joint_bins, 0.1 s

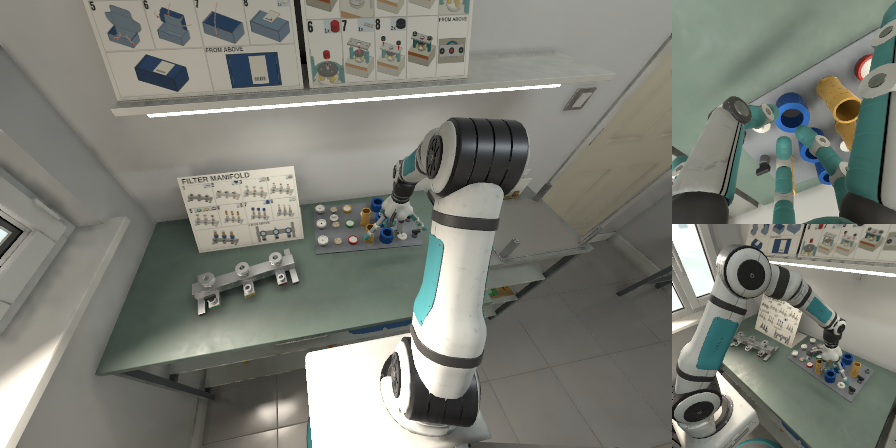R joints 16 29 106 1 45 -18, 562 -138 120, 0 1 -100, 100 2 0, 27, tips 0 -22 147, 111 -36 130, 12 17 147, -13 17 147, -111 -36 130. Torso joints 713. Base. Camera 19 173 817, 65 -12 -75, -18 -98 0

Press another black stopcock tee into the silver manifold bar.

136 134 119 128 131 122 43 128 128 128 128 128 128 128 128 128 128 128 128 128 128 128 128 128 128 128
